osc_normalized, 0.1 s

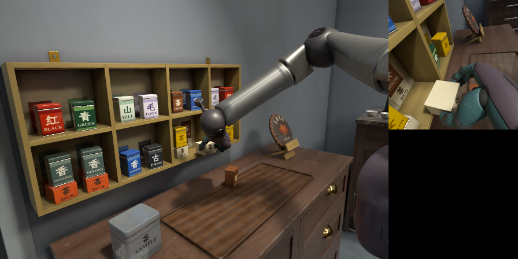R 662 -145 984, 72 -11 -68, -15 -99 0, 53, tips 15 12 124, 23 79 125, 6 80 125, -10 42 56, -22 41 51. Base. Camera 99 472 1241, 70 -68 -22, -70 -71 -4

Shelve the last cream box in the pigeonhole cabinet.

[0.085, -0.013, -0.012, 0.000, 0.000, -0.022, 0.20, 0.000, 0.000, 0.000, 0.000, 0.000, 0.000, 0.000, 0.000, 0.000, 0.000, 0.000, 0.000, 0.000, 0.000, 0.000, 0.000, 0.000, 0.000]
